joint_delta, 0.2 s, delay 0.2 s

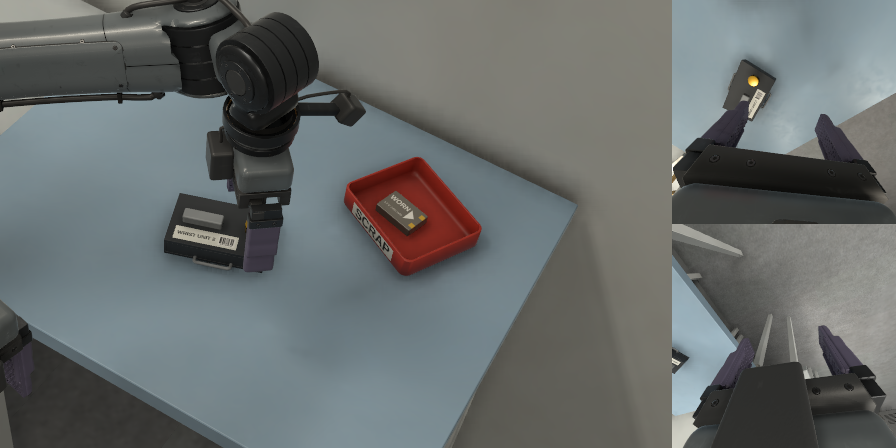R joints 17 -6 -53 93 30 -110 24, 386 69 148, 0 0 -100, 0 -100 0, 94. L joints 10 -11 46 105 -48 -111 -126, 387 408 121, 0 0 -100, 80 -61 0, 94. Torso joints 548. Base. Camera 835 -160 975, -34 56 -76, 75 64 13

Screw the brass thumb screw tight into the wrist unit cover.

R500500500501500500500500 L493503458513550489630500
